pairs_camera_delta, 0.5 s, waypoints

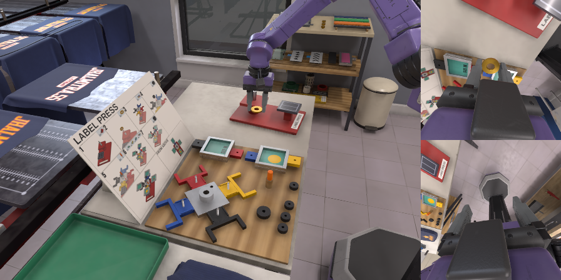R 627 -400 1022, 4 81 59, 93 -24 27, 94. L 162 -115 1076, 4 81 58, 97 12 -23, 39. Base. Camera 693, -4 -81 -59

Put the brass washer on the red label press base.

R: position x=+0 y=+0 z=+0 rotation rx=+0.0 ry=+0.0 rz=+0.0 | L: position x=+14 y=-118 z=+138 rotation rx=+0.6 ry=+8.7 rz=+6.1 grip=-10 | base forward=+0 left=+0 turn_left=+0.0
